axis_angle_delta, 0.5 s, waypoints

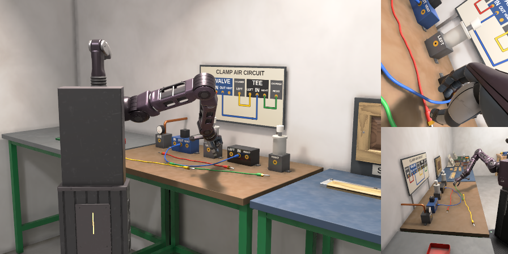R 263 -504 83, 17 -30 -94, 96 -16 22, 28, tips 13 19 104, 20 60 105, 5 59 105, -8 34 55, -18 33 50. Base. Camera -1828 -339 549, 99 -2 -16, -2 -100 0

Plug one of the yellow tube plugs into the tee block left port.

position: -0.5 0.4 -0.5; rotation: 0.47 -0.28 -0.84 6.1; gripper: 2.8; thumb: 0.0 0.0 0.0; index: 0.1 0.0 0.0; middle: 0.0 0.1 0.0; ring: 0.0 0.0 0.0; little: 0.0 0.0 0.0
